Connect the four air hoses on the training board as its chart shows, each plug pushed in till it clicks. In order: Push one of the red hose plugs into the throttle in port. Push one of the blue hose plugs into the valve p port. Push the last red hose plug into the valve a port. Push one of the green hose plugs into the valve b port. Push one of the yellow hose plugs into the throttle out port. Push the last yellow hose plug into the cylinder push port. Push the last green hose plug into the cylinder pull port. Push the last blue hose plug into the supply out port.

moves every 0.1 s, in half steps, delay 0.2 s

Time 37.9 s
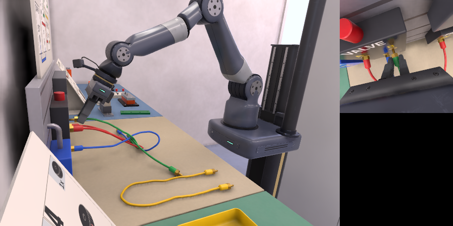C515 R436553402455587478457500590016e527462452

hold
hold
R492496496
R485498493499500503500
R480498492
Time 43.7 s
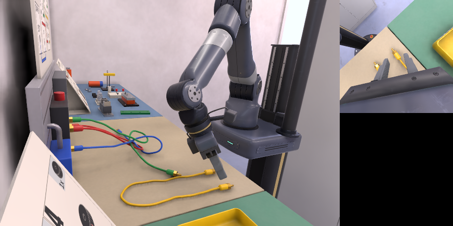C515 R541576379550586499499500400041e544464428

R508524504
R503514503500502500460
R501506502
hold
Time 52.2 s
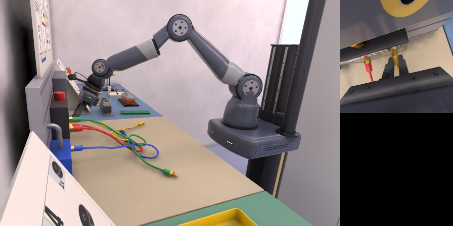C515 R407570455455587478457500590014e506477475

R528466513500510500500
R541456520500530500500
R549458525500550500500
R554462528500558500500
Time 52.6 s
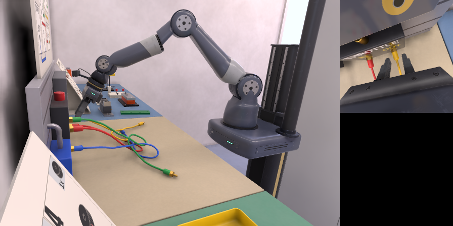C515 R411566458454587481463500593032e509472476

R556468531500560500509
R559474534500560500500
R561480534500562500500
R561486536502562499500
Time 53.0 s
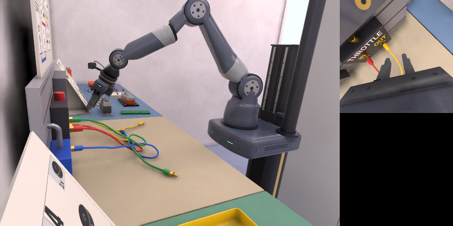C515 R423558464450587502505501600036e520461474

R562490538502562499500
R563494539500562500500
R563500539500562500500
R560504538500562500500
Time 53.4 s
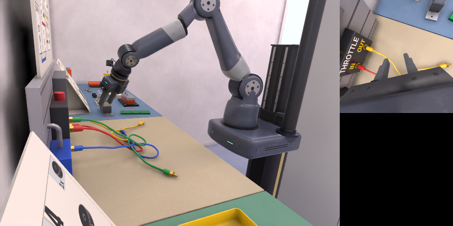C515 R436555472456587524549500587041e528455472

R558506539500562500500
R561510540499562498500
R561514540499562498500
R558520539502562499500
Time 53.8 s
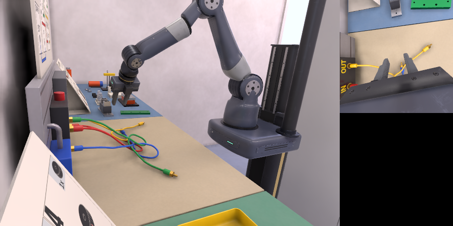C515 R449557480472587541583501556041e530453471

R556524538502562499500
R554528538500562500500
R547532537500556500500
R537538532500538500500
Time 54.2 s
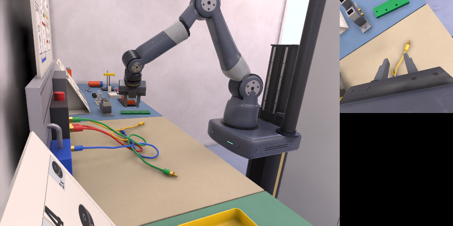C515 R461561488494587549599500513041e528455471

R523538524500516500500
R514524514
hold
hold
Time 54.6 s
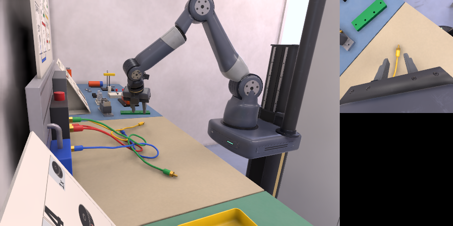C515 R468570495505587550599500489041e523458474

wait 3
R500500500
hold
hold
R500498500
hold
R501502502
R503514508
R503530516
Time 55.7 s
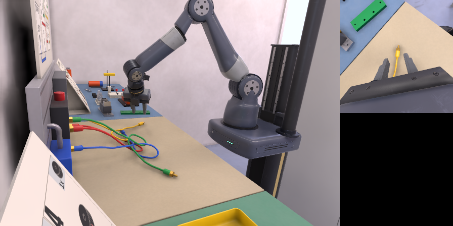C515 R468570494505587550599500489041e523458474

R504548522
R505560526
R504554524
R503542516
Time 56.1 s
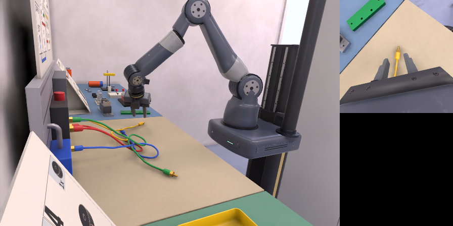C515 R468576497505587550599500489041e519461475

R502524506
R503514501500500500460
hold
R501500502
